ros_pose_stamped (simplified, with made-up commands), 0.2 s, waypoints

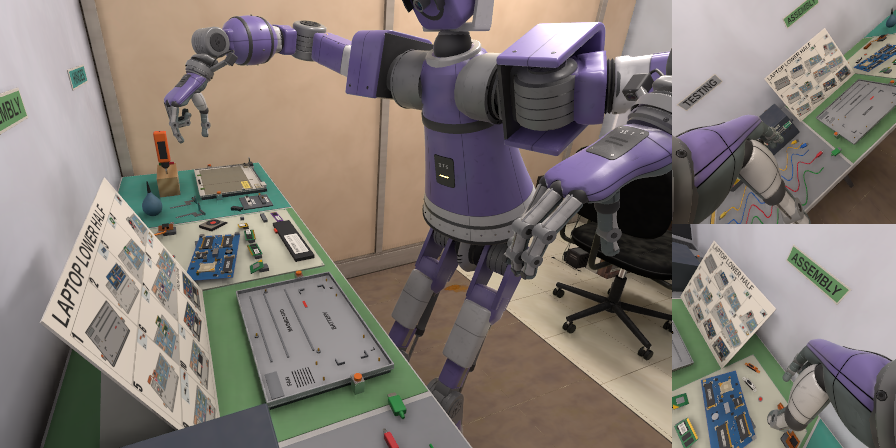R 442 -443 313, -6 3 -100, 98 16 -6, 30, tips 15 16 124, 15 78 125, 6 43 74, -10 40 66. L 324 381 316, 0 0 -100, -90 44 0, 96, tips 15 12 123, 21 -106 124, 4 -106 125, -13 -107 122. Base. Camera 747 538 528, -54 -72 -43, -80 60 -1
right_pose: {position: {x: 0.4424, y: -0.4433, z: 0.3129}, orientation: {x: -0.647, y: -0.762, z: 0.009, w: 0.035}}
right_gripper: {position: 0.0302}
right_thumb: {thumb_x: 0.0150, thumb_y: 0.0155, thumb_z: 0.1243}
right_index: {index_x: 0.0147, index_y: 0.0779, index_z: 0.1251}
right_middle: {middle_x: 0.0060, middle_y: 0.0435, middle_z: 0.0742}
right_ring: {ring_x: -0.0102, ring_y: 0.0401, ring_z: 0.0664}
left_pose: {position: {x: 0.3239, y: 0.3813, z: 0.3161}, orientation: {x: 0.531, y: -0.847, z: 0.000, w: 0.002}}
left_gripper: {position: 0.0960}
left_thumb: {thumb_x: 0.0151, thumb_y: 0.0120, thumb_z: 0.1231}
left_index: {index_x: 0.0211, index_y: -0.1057, index_z: 0.1242}
left_middle: {middle_x: 0.0040, middle_y: -0.1062, middle_z: 0.1253}
left_ring: {ring_x: -0.0125, ring_y: -0.1069, ring_z: 0.1215}
base: {forward: 0.0000, left: 0.0000, turn_left: 0.000}

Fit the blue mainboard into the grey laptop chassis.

right_pose: {position: {x: 0.4333, y: -0.4613, z: 0.2509}, orientation: {x: -0.588, y: -0.808, z: 0.007, w: 0.046}}
right_gripper: {position: 0.0303}
right_thumb: {thumb_x: 0.0151, thumb_y: 0.0155, thumb_z: 0.1243}
right_index: {index_x: 0.0146, index_y: 0.0780, index_z: 0.1251}
right_middle: {middle_x: 0.0059, middle_y: 0.0435, middle_z: 0.0743}
right_ring: {ring_x: -0.0102, ring_y: 0.0401, ring_z: 0.0665}
left_pose: {position: {x: 0.3240, y: 0.3814, z: 0.3166}, orientation: {x: 0.531, y: -0.847, z: -0.001, w: 0.001}}
